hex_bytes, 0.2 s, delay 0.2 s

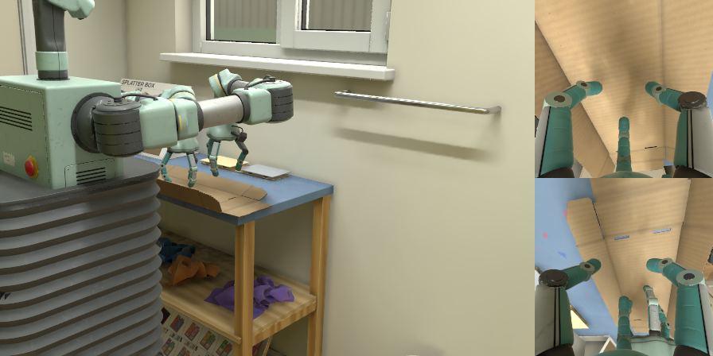R -121 391 1577, -3 99 12, -98 -1 -17, 74, tips 0 -45 147, 39 22 147, -39 23 146. L -245 451 1644, 0 100 0, 39 0 92, 70, tips 0 43 146, 37 -22 147, -37 -21 147. Base. Camera 483, 1 26 97, 100 -2 0

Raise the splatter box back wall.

76E7278247148767857A980080080080080080080080080080E7EC8008038006B380D800800800800800800800800800800800800
